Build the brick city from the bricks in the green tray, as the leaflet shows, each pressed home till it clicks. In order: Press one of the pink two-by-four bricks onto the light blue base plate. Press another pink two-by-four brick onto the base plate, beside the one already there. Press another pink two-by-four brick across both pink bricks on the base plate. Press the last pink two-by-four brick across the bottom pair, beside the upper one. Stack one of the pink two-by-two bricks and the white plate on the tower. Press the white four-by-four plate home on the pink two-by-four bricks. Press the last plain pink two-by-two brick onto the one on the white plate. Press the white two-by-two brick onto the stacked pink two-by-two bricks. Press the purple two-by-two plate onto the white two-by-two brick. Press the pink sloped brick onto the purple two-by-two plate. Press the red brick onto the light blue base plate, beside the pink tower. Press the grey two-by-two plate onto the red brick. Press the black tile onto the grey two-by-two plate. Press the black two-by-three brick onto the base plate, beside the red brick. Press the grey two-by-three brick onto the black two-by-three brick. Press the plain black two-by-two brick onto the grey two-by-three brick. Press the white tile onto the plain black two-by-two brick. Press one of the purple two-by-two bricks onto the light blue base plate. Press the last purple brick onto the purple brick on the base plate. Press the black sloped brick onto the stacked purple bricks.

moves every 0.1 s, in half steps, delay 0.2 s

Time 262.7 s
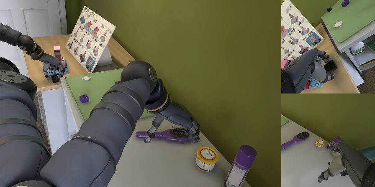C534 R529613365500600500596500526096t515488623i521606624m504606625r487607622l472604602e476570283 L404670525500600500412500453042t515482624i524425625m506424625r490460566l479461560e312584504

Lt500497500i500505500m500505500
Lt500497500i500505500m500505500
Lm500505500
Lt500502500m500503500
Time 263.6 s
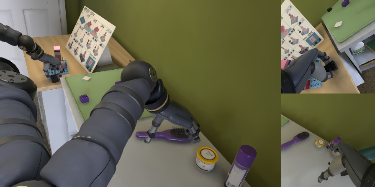C534 R529613365500600500596500526096t515488623i521606624m504606625r487607622l472604602e476570283 L404670525500600500412500453027t516476624i523434625m506434625r490460565l479461558e312584504

Ll500500498
Lr500500497l500500498
hold
L500498500r500500497l500499498
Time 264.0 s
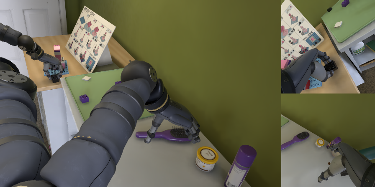C534 R529613365500600500596500526096t515488623i521606624m504606625r487607622l472604602e476570283 L404670525500600500412500453025t516474624i524434625m505434625r490460561l479460555e312584504

L500492500
L500486500r500499498l500499498
hold
L499496498
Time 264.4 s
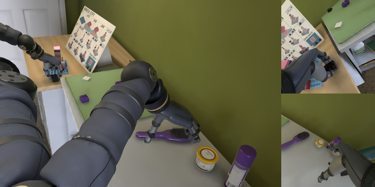C534 R529613365500600500596500526096t515488623i521606624m504606625r487607622l472604602e476570283 L404669525501600500412500453025t516474624i524434625m505434625r491460558l479460553e312584504

Lr499499499l500499499
hold
L500496500
L500478500r500499499
L500456500
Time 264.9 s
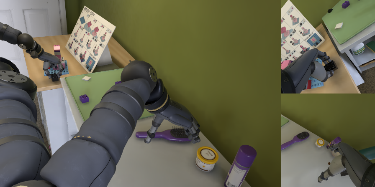C534 R529613365500600500596500526096t515488623i521606624m504606625r487607622l472604602e476570283 L404668525500600500412500453025t516474624i524434625m505434625r490459557l478458551e311584503

L501432502
L499416503
L490410519500502500500
L478418540500506500500
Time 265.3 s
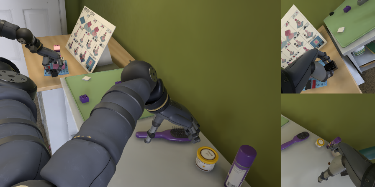C534 R529613365500600500596500526096t515488623i521606624m504606625r487607622l472604602e476570283 L404659525501600500412501453025t516474624i524434625m505434625r490458556l478458551e308583501

L466438564498510501500
L459456579498512501500
L455468587500512500500
L455472587502512499500
